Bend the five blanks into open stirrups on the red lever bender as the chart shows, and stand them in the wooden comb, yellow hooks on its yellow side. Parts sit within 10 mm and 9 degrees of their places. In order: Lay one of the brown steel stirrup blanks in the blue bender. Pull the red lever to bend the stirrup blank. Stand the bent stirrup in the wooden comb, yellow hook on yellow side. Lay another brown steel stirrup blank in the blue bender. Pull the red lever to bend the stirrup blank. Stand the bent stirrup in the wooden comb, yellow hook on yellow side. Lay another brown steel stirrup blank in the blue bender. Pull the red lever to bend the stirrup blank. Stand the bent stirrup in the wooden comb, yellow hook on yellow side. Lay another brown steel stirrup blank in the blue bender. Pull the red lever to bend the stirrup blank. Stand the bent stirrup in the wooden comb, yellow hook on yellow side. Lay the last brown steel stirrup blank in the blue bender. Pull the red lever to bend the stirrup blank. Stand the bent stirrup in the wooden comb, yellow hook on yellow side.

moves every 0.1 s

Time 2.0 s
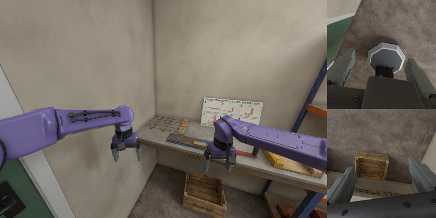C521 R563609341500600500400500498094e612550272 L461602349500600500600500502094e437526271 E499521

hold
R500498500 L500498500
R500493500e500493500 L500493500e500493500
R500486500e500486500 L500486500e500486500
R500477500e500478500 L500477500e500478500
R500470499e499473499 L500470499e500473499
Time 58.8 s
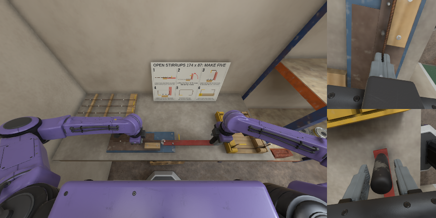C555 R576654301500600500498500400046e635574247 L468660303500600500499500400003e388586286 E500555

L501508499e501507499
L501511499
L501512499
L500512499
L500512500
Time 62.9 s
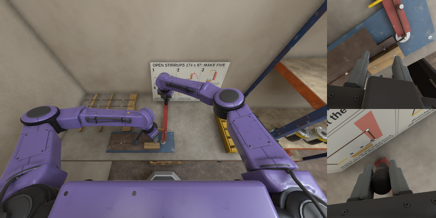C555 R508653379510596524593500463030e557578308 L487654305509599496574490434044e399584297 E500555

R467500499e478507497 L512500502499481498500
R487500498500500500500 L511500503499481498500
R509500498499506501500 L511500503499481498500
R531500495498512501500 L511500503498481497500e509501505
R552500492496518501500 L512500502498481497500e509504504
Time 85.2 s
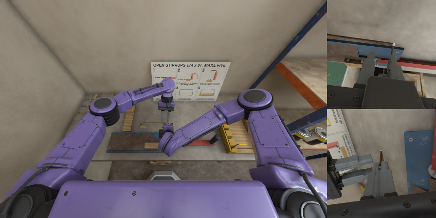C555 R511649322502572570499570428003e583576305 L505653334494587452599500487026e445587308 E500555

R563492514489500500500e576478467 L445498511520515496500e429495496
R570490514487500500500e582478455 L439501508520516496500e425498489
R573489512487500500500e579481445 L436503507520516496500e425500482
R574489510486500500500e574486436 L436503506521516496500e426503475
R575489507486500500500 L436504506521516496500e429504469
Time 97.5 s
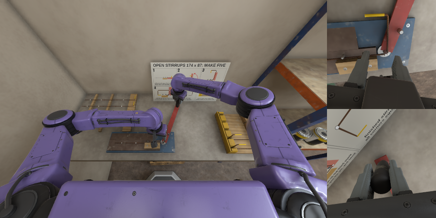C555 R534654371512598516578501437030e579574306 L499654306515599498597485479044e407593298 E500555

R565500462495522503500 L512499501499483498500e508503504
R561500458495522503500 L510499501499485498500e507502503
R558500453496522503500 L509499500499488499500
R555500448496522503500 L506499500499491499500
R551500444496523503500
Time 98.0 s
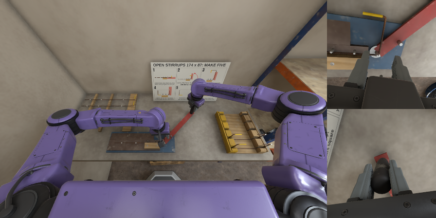C555 R555653356511599509558501418029e604569295 L503654307517599499598483496044e410594299 E500555

R546500440496523504500e552493456 L502500500
R541500436496523504500e550499452 L503503503
R536500433497522504500 L506505506
R531500430497522504500 L511509511
R525501428498521505500 L513514513
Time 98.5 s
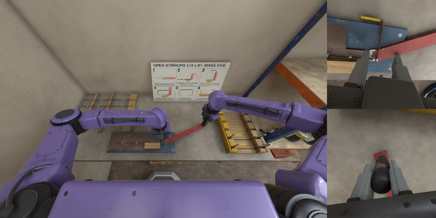C555 R572654329506600502526501404029e623568276 L506656309517598499598483498044e412595300 E500555

R519501427498522505500 L511519511e513513501
R513501428498521505500 L507523507e508516498
R508500436498518504500 L503523503
R503500448499514503500 L500521500
R501500467499509502500 L500516500
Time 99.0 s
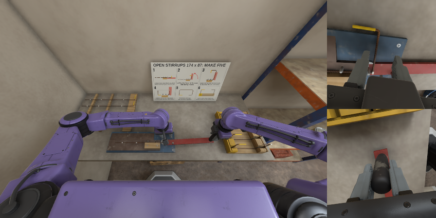C555 R576653304501600501500501400029e634572252 L508664312517598499598483498044e416599300 E500555

L501511500
L508507500
L517503500
L530501499e528505507
L541500499e539507508
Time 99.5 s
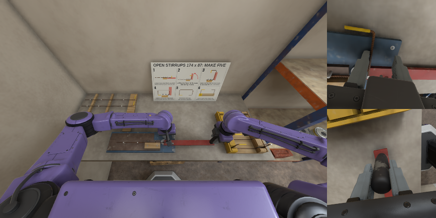C555 R576653302500600500498500400029e635573247 L514667311517598499598483498044e420601300 E500555

L552499499e550506509
L559499499e557505507
L563499500e563502505
L565499499e564502500
L563499499e562501496
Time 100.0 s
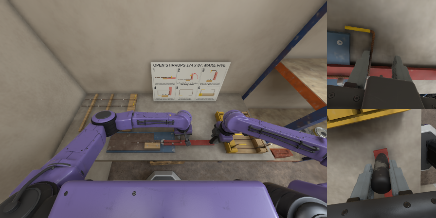C555 R576653302500600500498500400029e635573247 L534667311517599499599483498044e442603303 E500555

R500501499 L559499499e558500493
L548499499e547499492
L536499499e535499492
L521499500
hold
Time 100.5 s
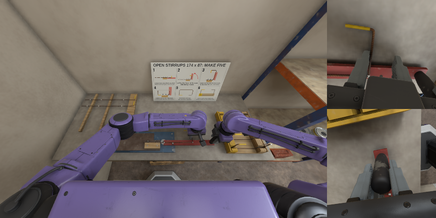C555 R576654302500600500498500400029e635573248 L553667311517599499599483498044e460602300 E500555

L504500500
hold
hold
hold
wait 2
L498488500
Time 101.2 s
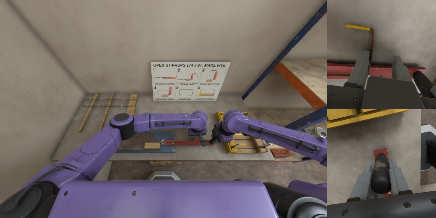C555 R576654302500600500498500400029e635573247 L554667311518598499598482498044e461602299 E500555

R500501502500499500500 L493477500
R500501512500496499500 L478467499e475487512
R500501526500491498500 L461466498e458487514
R497501546500486497500 L444475496e442492512
R493501563501482496500 L432485496e432493508
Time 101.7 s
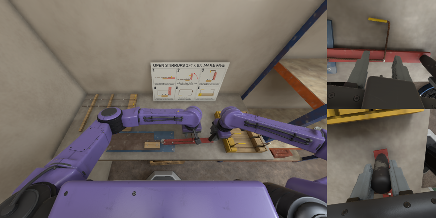C555 R576654309502600500508500400030e634572256 L541655311518598501598482498044e450598306 E500555

R487501581502479495500 L425495496e427495502
R479501590501477495500 L422500499e424496495
R471501590502477495500 L422502499e426495489
R464500584503477495500e451497566 L427501497e431496484
R457500578503477495500e447502560 L440500496e444496483
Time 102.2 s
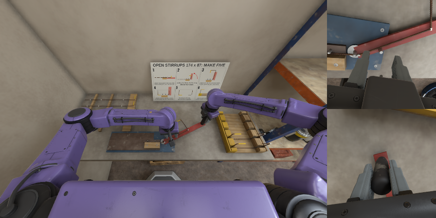C555 R569654338508600503538499407029e620567280 L512654308518598500598482498044e421597304 E500555

R451500574503477495500e444505555 L455500497e459497485
R444500570503477496500e440507550 L472501500
R438500566504477496500e438509544
R433499561505477496500e435511539
R430499555505477496500e434512533
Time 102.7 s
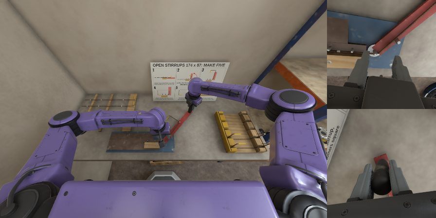C555 R549654362512599510565500424029e599569299 L503654307517598500598483498044e409596300 E500555

R425499548505477497500e432512528
R425499539505477497500e432514521
R420499534505477498500e429514517
R415499529505477498500e429514511
R411499522505477498500e429514506
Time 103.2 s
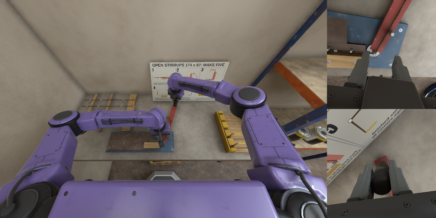C555 R523654376512597519585500448030e573575308 L503654307517599500599483498044e409596299 E500555

R411499515505477498500e429514502
R423499508504481498500e440512497
R438499503503486499500
R458499500
R474499499
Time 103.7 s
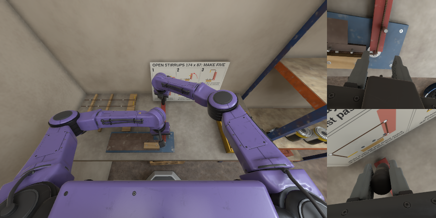C555 R503653379510596525594499467030e553579307 L503654307517599500599483498044e409596299 E500555

R498500498500504501500
R519500497498510501500
R541500494497516502500e540491503
R561500490496519502500e554491502
R574500484496522502500e563489498
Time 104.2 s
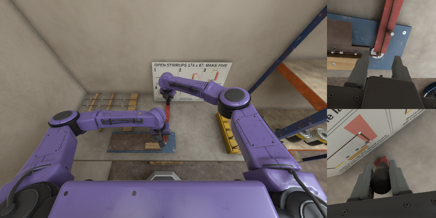C555 R517653377511597521588500452029e565576307 L504654306518598499598482498044e412596298 E500555

R578500478496522503500e566488494 L504499498
R575500472496522503500e567486489
R570500467495522503500e564487483 L500500499
R565500463495522503500e562488479
R562500458495523503500
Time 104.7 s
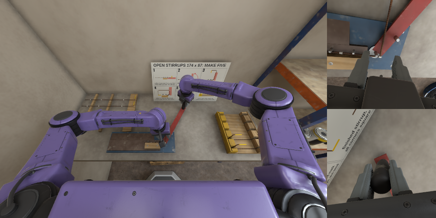C555 R544654365512598513569501428029e590572302 L504655307518598499598482498044e411596298 E500555

R559500453496522503500 L500500499
R556500448496522503500
R551500444496522504500e554491461
R546500440496523504500e553496456 L500500500
R541500437497523504500 L502502503
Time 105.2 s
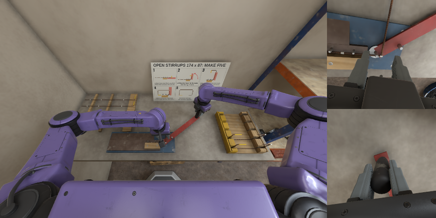C555 R563654347509599506547501412029e612567289 L504654307518598499598482498044e411596298 E500555

R537500434497523504500 L506504506
R531500431498522504500 L510509510
R526500429498522505500e540507438 L513513513
R519500427498522505500e537513433 L511519512
R514500428498521505500 L507523508
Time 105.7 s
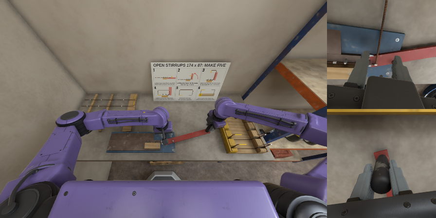C555 R575654318504600501514501401029e629568266 L507659311517598499598483498044e415597299 E500555

R508500436498518504500 L503523503
R503500449499514503500 L501521500
R501500467499509502500 L500516499
L501512500e502508497
L508506501e507507499
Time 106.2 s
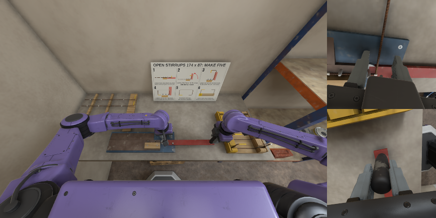C555 R576653302500600501498501400030e635573248 L508666311517598499598483498044e416601299 E500555

L516503501e516506503
L529501499e527505507
L539500499e537504509
L547499499e545504509
R500500499 L549499499e547503507
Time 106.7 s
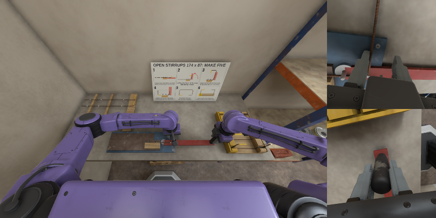C555 R576654302500600500498500400029e635573247 L521667311517598499598483498044e427603301 E500555

L543499499e541502505
L533500499e532501503
L520500500e519501501
hold
L504499500
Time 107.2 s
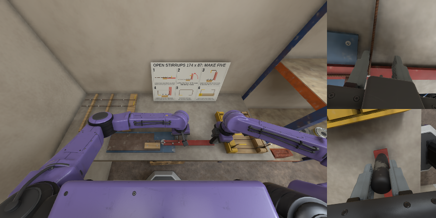C555 R576654302500600500498500400029e635573247 L531667311517599499598483499044e439604302 E500555

hold
hold
hold
L498492499
R500500502 L495483499
R500500512500496499500 L486471498e484486505
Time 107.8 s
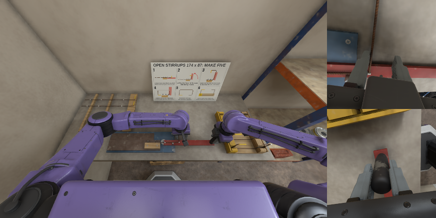C555 R576654302500600500498500400029e635573248 L531665311518598499598482498044e438603303 E500555

R500500526500492498500 L475465497e473483505
R497500546500486497500 L460470495e459484501
R493500562500482496500 L448481493e449488495
R487500574501479496500 L444491492e445493489
R480500585502478495500 L445498494e448494486
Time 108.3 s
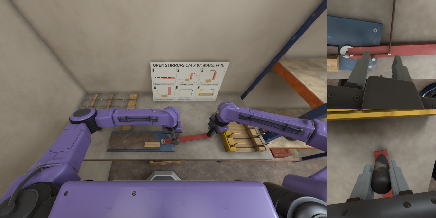C555 R575654318504600500516499401030e630569267 L516654310518598501598482498044e422598305 E500555

R471500588502477495500 L454501498e457496486
R463500586502477495500 L464502500e468497488
R456500580503477495500 L477501500
R451500574503477496500e443504555
R444500569504477496500e441508549
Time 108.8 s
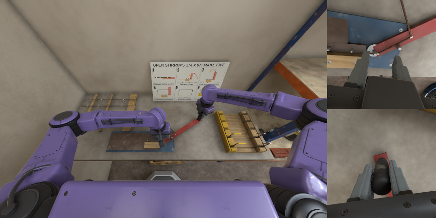C555 R566654343510599504544499410030e612567289 L504654308518598500598482498044e410596300 E500555

R439500565504477496500e438511544
R433499560504477496500e435512539
R429499555504477497500e434513533
R425499548505477497500e433514528 L498501502
R422499542505477497500e430514522
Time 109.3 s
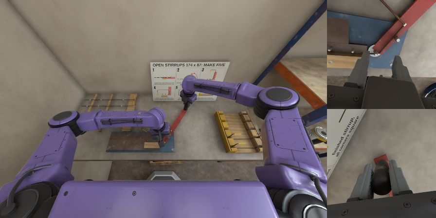C555 R543654367513598512572499431029e589571304 L503654307517599500598483498044e409596299 E500555

R418499535505477497500e428513517
R415499529505477497500e428515511
R412499521505477498500e427515507 L497501502
R413499515505478498500e431515500
R424499508504482499500
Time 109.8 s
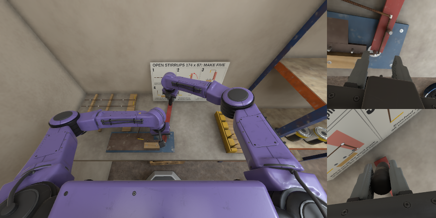C555 R517653378511597521589500454030e563577308 L503654307517599500599483498044e409596299 E500555

R440499503504487499500
R459500500
R477500499
R501500498499503500500
R522500497498509501500
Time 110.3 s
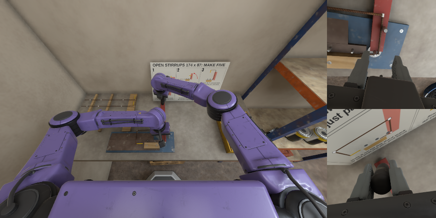C555 R503653379509596526594500466030e553579307 L503654307517599500598483498044e409596299 E500555

R543500494497515502500e541493504
R561500490496520502500e553490502
R574500484496522502500e562488498
R577500478495522502500e565487493
R575500472495522503500e566487488 L502500499
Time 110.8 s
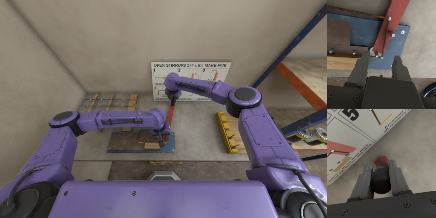C555 R525654375512597519583501444030e574574306 L504654307518598499598482498044e410596298 E500555

R569500467495523503500e564487483 L500500499
R565500462496523503500e563488479
R562500458496522503500
R559500453496522503500 L500499499
R556500448496522503500
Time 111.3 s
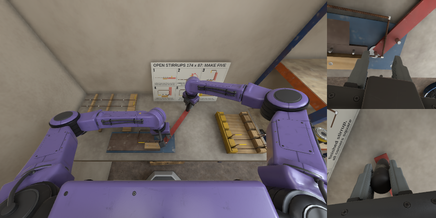C555 R551654360512599511562501422029e599569298 L504654307518598499598482498044e411596298 E500555

R551500444496522504500
R546500440496522504500e553496456
R541500436496523504500
R537500433497523504500 L501500500
R531500430497522505500 L503502500501500503500
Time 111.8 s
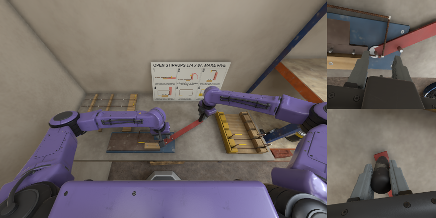C555 R569654337508600504535501406029e620567280 L504654307518598499598482498044e411596298 E500555

R525500428498522505500 L505505500501500506500
R519500427498522505500 L509510501500500510500
R513500428498521505500 L511512501500500512500
R508500437498518504500 L511512501500500512500
R503500449499514503500 L509509501501500510500e528499509
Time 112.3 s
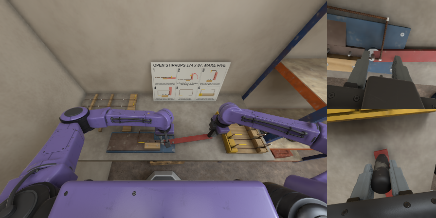C555 R576654310502600501506501400030e633570256 L507658307506600500600494498044e420595302 E500555

R501500467499509502500
hold
L501501500500500501500
hold
hold
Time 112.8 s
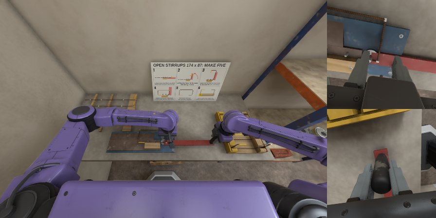C555 R576654302500600500498500400029e635573248 L508659307500600500600500498044e425595304 E500555

hold
R500500499500500500512 L499504506500500500483
R498500499 L498509512
R488499499 L497515515
R476498500e495495525 L497519514
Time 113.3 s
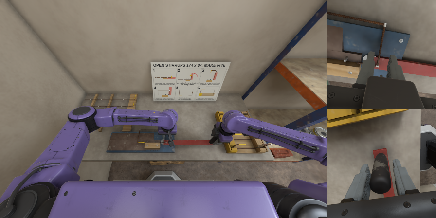C555 R576654302500600500498500400041e635573249 L508661310500600500600500498027e425596304 E500555

R466497500 L497520510
R463496500 L498519505
R472497500 L499513502e501510496
hold
hold
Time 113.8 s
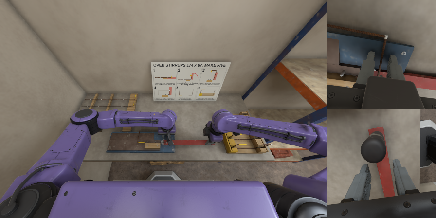C555 R564652302501600500498500400041e632570260 L507668313500600500600500498027e425599302 E500555

hold
hold
hold
L500501500500500500473
hold
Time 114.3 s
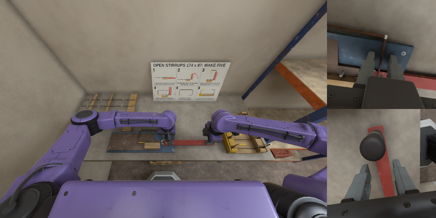C555 R564653302500600500498500400041e631569261 L507668313500600500600500498024e425600302 E500555

L500500500
hold
R499500501
R493499507503500500500 L500498499496500500500
R486499514507500500500 L500495499492500500500
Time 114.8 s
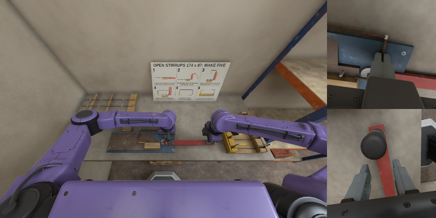C555 R563653303500600502498502400041e631569262 L507668313500600498600500498003e425600302 E500555

R475498524513500500500 L500491498486500500500
R465497530518500500500e482495535 L499488498481500500500
R458496532522500500500e476496541 L500485500478500500500
R454495531524500500500e472500543 L500484504476500500500
R452495527525499500500e469499544 L501483517476500500500
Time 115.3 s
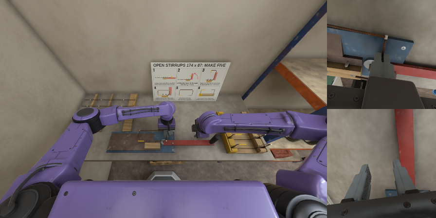C555 R549651314502596527498527404041e624567275 L507663313500596472600500498003e428598303 E500555

R452494524526499501500e464502543 L502482532475500500500
R452493522526499501500e459503543 L503482541476500500500
R452493520525500501500e455507542 L503483543478500500500
R452493518525500501500e452511540 L503486536483500500500
R451493515525500501500e448513538 L502490527488500500500
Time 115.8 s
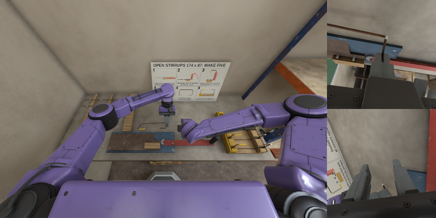C555 R533650322502584554499554416041e608569292 L508657326499584446600500498003e443594305 E500555

R452494511522499501500e448515533 L501494515493500500500
R454495508518499501500e449517526
R455499505512500501500 L499499502
R456502502
R461504500
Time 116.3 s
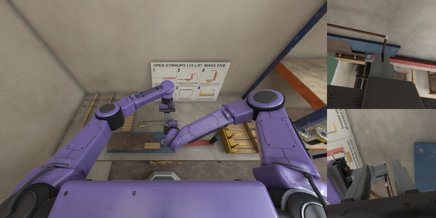C555 R513649326502570571499571430041e589575303 L509656330499581441600500498003e450594305 E500555

R468503499
R479502499
hold
hold
hold
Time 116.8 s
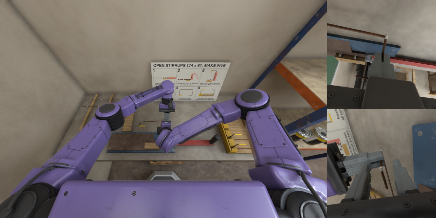C555 R507650326502570572498572430041e580577306 L509656330499581441600500498003e450594305 E500555

hold
R500500500500499500460
R500500500500499500460
R500500499500500500474
hold
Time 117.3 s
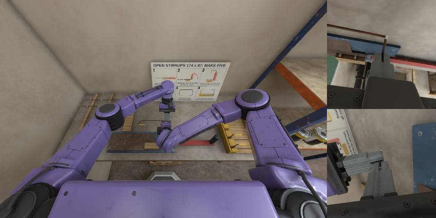C555 R507650326501570572499572430003e580577306 L509656330499581441600500498003e450594305 E500555

hold
hold
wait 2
L500500500500500500523
hold
hold
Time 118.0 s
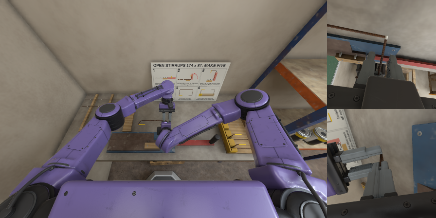C555 R507650326501570572499572430003e580577306 L509656330499581441600500498026e450594305 E500555

hold
L500496503501501500500
L500489510504503499500
R506499500499500500500e508501498 L494483517509507498500
R516497500496500500500e521497495 L484480522514510497500
R532494499491500500500e540488489 L469484523518513497500e461491506
